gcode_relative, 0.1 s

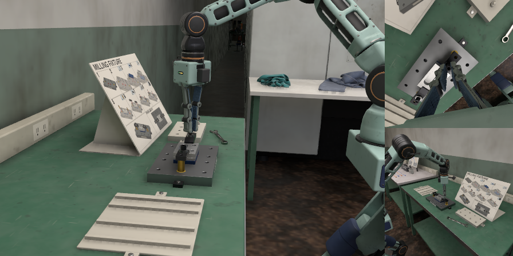R 548 -60 100, 0 0 -100, -56 -83 0, 12. Base. Camera 413 1092 387, 11 -96 -25, -99 -12 3

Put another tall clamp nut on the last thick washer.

G91 G1 X0.0 Y-0.1 Z-2.4 A0.0 B0.0 C0.0 S0.4
